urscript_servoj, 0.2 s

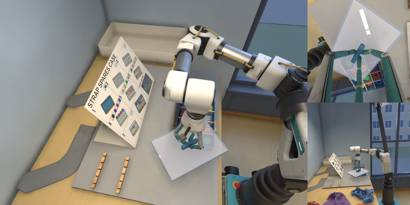R joints 107 29 -79 115 -80 100 -40, 416 -13 106, 0 1 -100, 61 -80 -1, 14, tips 0 -15 199, 10 8 198, -10 8 198. Torso joints 203. Base. Camera 464 353 816, 14 -60 -79, -98 -18 -3
servoj([1.8601, 0.5107, -1.3730, 2.0017, -1.3947, 1.7508, -0.7061])
rq_move(234)
set_thumb([0.000, -0.015, 0.199])
set_index([0.010, 0.008, 0.198])
set_middle([-0.010, 0.008, 0.198])
set_torso([0.203])
set_base([0.000, 0.000, 0.0000])

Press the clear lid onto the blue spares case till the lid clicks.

servoj([1.8467, 0.6751, -1.3510, 2.0885, -1.3685, 1.7752, -1.1371])
rq_move(255)
set_thumb([0.000, -0.008, 0.196])
set_index([0.005, 0.003, 0.196])
set_middle([-0.005, 0.003, 0.196])
set_base([0.000, 0.000, -0.0002])
